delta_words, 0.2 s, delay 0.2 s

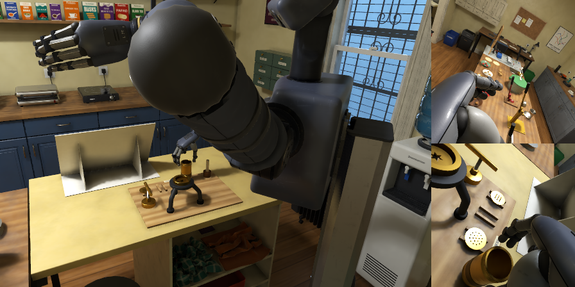R -107 653 1305, 0 100 -1, -89 0 -46, 63, tips 15 8 124, 24 86 126, 6 86 125, -10 40 66, -21 39 60. L -270 79 622, -76 37 53, 60 9 79, 96, tips 15 12 123, 21 -106 124, 4 -106 125, -13 -107 122, -28 -104 102. Base. Camera 760, 2 39 92, 100 -4 0

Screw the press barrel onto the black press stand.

R down 17 away 1 tipaway 0 open 1t500500500i500500500m500500500r500500500l501500500 L right 0 B500500500
